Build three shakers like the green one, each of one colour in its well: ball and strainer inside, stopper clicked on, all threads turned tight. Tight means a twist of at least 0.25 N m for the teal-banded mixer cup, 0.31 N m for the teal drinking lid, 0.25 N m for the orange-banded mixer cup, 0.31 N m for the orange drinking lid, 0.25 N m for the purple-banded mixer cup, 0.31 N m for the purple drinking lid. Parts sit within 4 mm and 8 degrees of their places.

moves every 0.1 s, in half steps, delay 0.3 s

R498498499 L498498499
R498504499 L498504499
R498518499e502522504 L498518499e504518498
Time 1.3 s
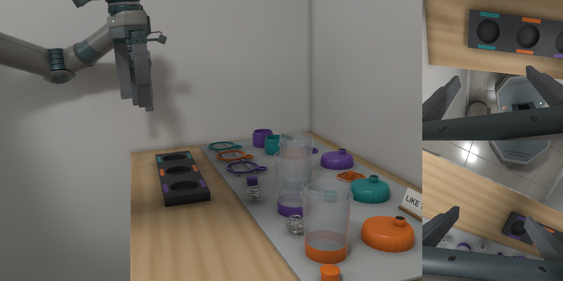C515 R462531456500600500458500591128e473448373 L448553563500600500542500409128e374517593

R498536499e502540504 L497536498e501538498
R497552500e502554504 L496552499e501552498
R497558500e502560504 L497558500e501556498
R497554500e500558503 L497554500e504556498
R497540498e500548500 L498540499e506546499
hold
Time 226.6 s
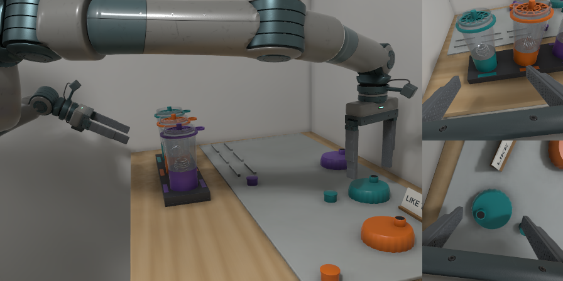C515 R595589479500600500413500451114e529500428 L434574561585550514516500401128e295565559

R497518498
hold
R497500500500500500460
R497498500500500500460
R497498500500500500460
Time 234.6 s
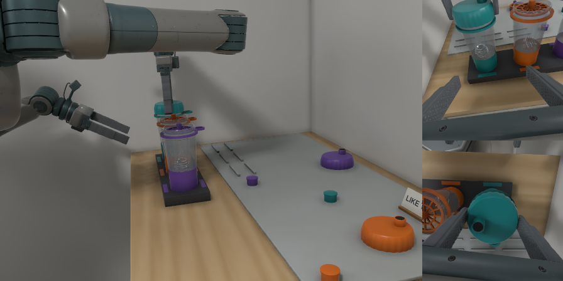C515 R467558573499600500505500600093e512499501 L434574561585550514516500401128e296565559

R497504498500648500500
R497502498499650502500
R497502498500650503500
R497502498502650501500e498504503
R497502498502650501500
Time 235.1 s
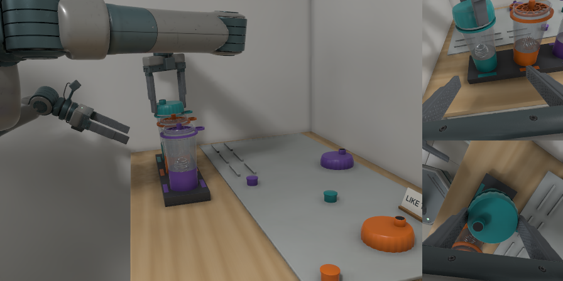C515 R467558573501600500594499534093e512500501 L434574561585550514516500401128e296565559

R496502499502650501500
R497502500502648501500
R496502499502648501500
R496502499502648501500
R496502499502650501500
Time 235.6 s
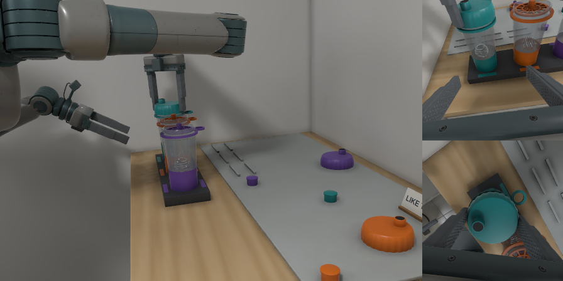C515 R467558573501600500581499441093e512501502 L434574561585550514516500401128e296565559

R497504500503648500500
R497502500503632500500
R497502500503610500500
R498502499503572500500
R500502500503538500500
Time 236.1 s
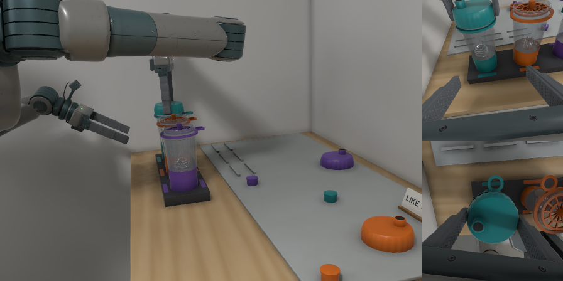C515 R467558573500600499478499403093e511504502 L434574561585550514516500401128e296565559

hold
hold
R497502500
hold
hold
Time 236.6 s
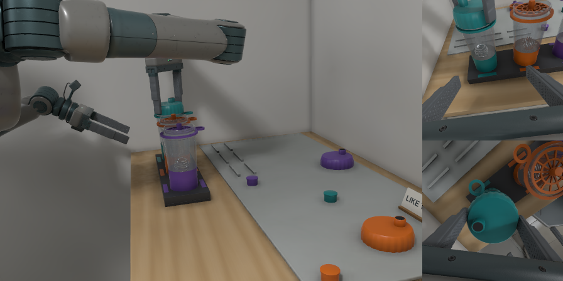C515 R467558573500600499441499419093e511504502 L434574561585550514516500401128e296565559

R499496502503500500517
R500490500503496500500
R498488499503470500500
R500488497501440498500e500484503
R497492498500404500500
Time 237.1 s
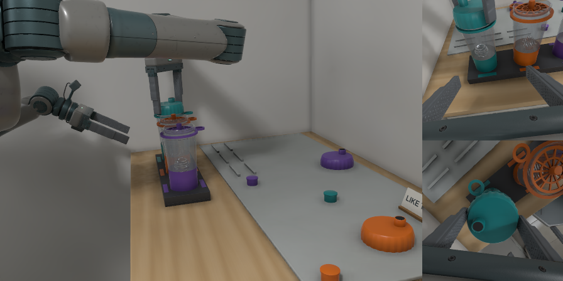C515 R467558573500600499440499420110e511504502 L434574561585550514516500401128e296565559

R498494499500380500500
R498496499500366500500
R498498499500360500500
R497496498500356500500
R497496498500356500500
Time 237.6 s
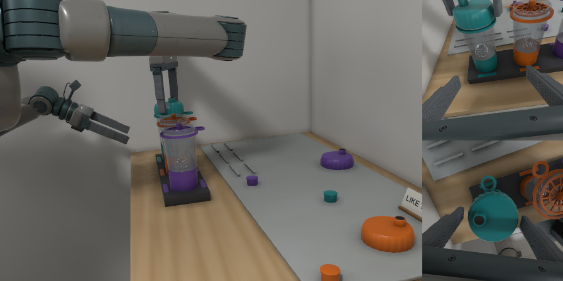C515 R467557573500600500483500401110e511502502 L434574561585550514516500401128e296565559

R497494498500356500500
R498494499500356500500
R498496499500356500500
R498496499500356500500
R498496499500356500500
